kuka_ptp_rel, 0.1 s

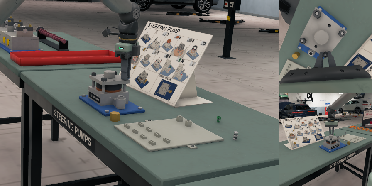R joints 17 35 24 90 -16 58 -117, 602 -4 106, 1 0 -100, 78 63 0, 16. Torso joints 516. Base. Camera -182 -1392 460, 50 83 -25, 86 -50 7

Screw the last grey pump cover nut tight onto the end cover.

PTP_REL {A1 -1.93, A2 -0.34, A3 -2.75, A4 -0.04, A5 1.82, A6 -0.20, A7 10.86}
GRIP(0.0)
